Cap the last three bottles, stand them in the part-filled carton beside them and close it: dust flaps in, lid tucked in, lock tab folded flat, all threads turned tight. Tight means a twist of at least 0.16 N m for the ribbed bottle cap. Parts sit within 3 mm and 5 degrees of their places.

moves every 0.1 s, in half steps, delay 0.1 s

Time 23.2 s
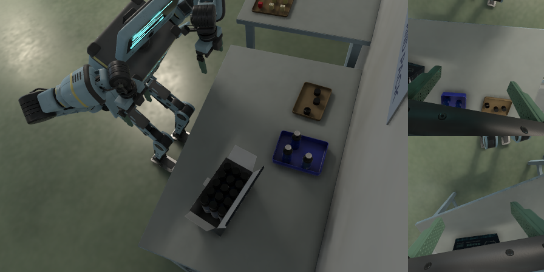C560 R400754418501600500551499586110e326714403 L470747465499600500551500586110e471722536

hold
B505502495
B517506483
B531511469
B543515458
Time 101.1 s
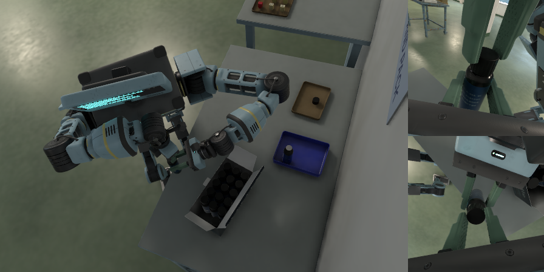C560 R427771378501600501570499428029e351726365 L423785377406526478478500597036e528769444

R500500500
hold
hold
B499501502
B496505511
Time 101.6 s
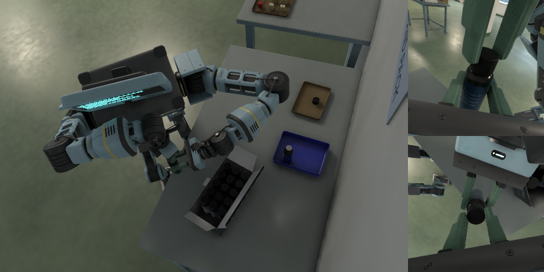C560 R427771378501600501570499429029e351726365 L423785377406527478477500597036e528769444

B492511525
R504500504500502502500 B487518539
B482523551
R502500504 B477527560
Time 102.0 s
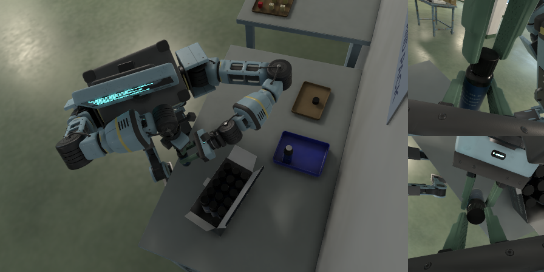C560 R439771388501600501576500435029e361726367 L435785386408526470469500595036e533769459

B475530567
B474532572
B473532573
B474530570
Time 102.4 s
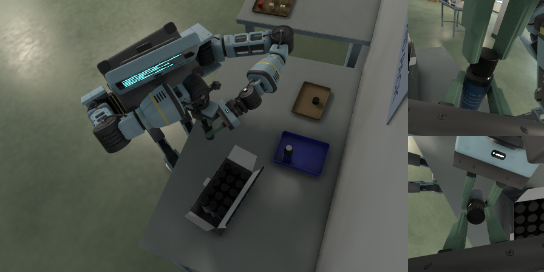C560 R463771417501600501588500452029e390726379 L459785414417526451450500586036e540769503

B476528564
B480524556
B484520546
B489515533
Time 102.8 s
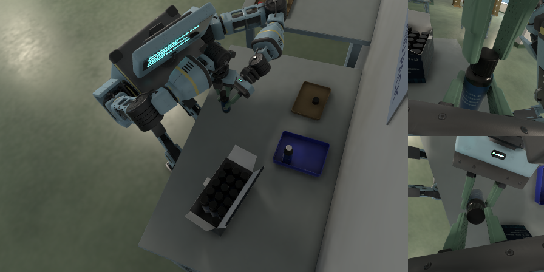C560 R477770444501600501595499468029e415726397 L474785441426526438436500576036e537769548

B494509519
hold
hold
hold
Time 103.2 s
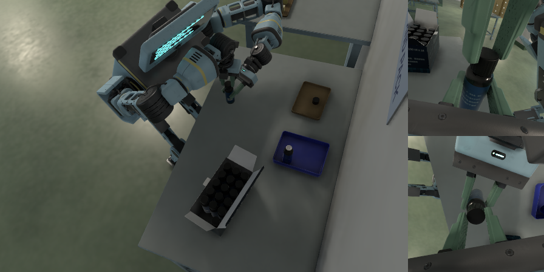C560 R482770455501600501597499474029e423726404 L479785452431526433431500572036e535769563

hold
hold
hold
hold
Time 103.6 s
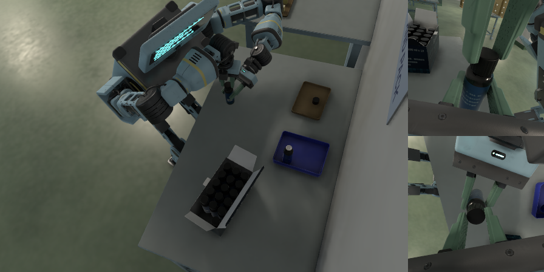C560 R482771454501600501597499474029e423726404 L479785451430526433431500572036e535769562

R500500500500500500496 L500500500500500500516
hold
hold
hold
hold
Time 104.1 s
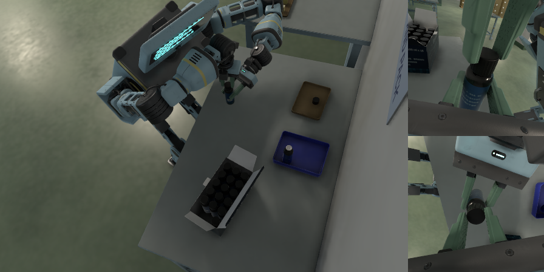C560 R482771454501600501597499474029e423726404 L479785451430526433431500572036e535769563

hold
hold
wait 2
L505500507
L515498513
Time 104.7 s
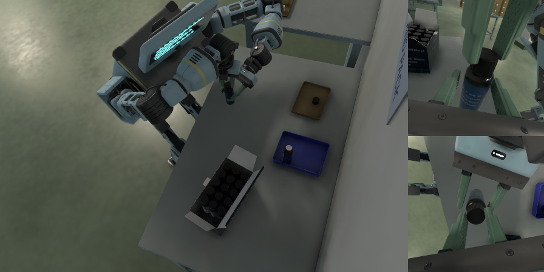C560 R482771454501600501597499474029e423726404 L479785451431526433431500572052e535769563

R500496500 L530498527502500500500
R500492500 L545500536506498501500
R499486494 L563508534520494502500
R497482488 L580520527538488505492
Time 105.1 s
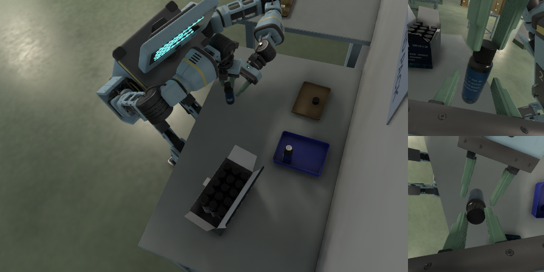C560 R482770454501600501597499474029e423726404 L485785456431528433430498571052e533770569

R491484467500502500500 L597536515556480507500
R487490445500506500500 L608546508570472506500e502458478
R483494426500506500500 L612550504576464505500e503446466
R479498418500506500500 L614550504576458503500
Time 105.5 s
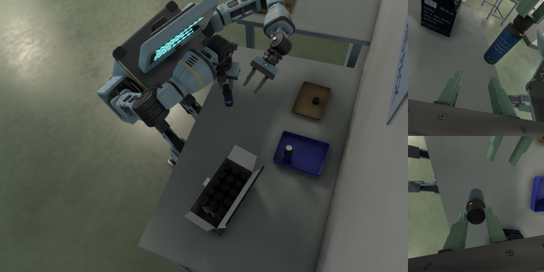C560 R480767447501600501596499472029e419726400 L506792461438549439422469555044e532764571

R480498416500508502500e458508456 L616548504572452501500
R480498416500508502500e457508460 L618548505569448496500e505460440
R480500414498506500500e457512462 L618548507565444492500e506474436
R478500414498506500500e457516464 L618550507563440490500e506482430
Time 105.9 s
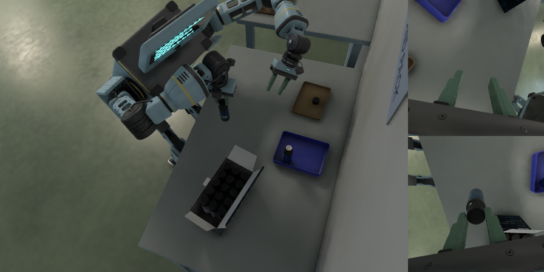C560 R476766429501600501594500467029e410728390 L531802462455578456413451502044e533754560

R478498416500506500500e459514468 L618546507558436485500e507486426
R480498416500506500500e463514471 L618546507552434481500e501490420
R480498414500508502500e464514475 L616542506546434476500e501502420
R480500414500508502500 L608540506540436476500e499510420
